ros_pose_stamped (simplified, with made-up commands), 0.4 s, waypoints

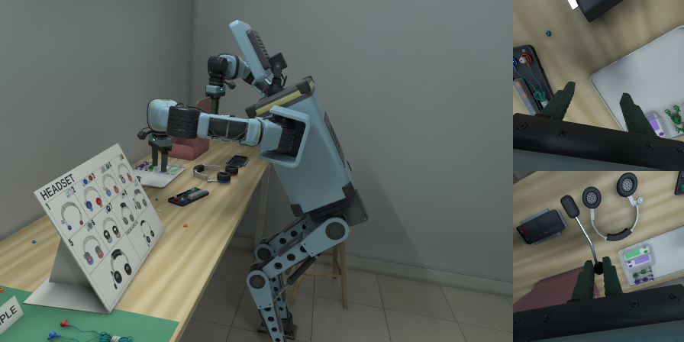R 415 -144 274, 0 0 -100, 15 99 0, 14. L 536 173 94, 0 0 -100, 74 -67 0, 70. Base. Camera -53 1593 586, 14 -94 -30, -98 -17 10
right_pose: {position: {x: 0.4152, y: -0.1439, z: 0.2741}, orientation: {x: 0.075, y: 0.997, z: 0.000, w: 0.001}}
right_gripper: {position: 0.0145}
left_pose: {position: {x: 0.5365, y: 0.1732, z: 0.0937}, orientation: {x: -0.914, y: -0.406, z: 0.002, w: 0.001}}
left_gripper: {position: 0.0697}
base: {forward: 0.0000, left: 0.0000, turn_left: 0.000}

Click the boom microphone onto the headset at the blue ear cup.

right_pose: {position: {x: 0.3967, y: -0.0530, z: 0.1553}, orientation: {x: 0.124, y: 0.992, z: 0.002, w: 0.000}}
right_gripper: {position: 0.0003}
left_pose: {position: {x: 0.5365, y: 0.1734, z: 0.0930}, orientation: {x: -0.914, y: -0.406, z: 0.002, w: 0.001}}
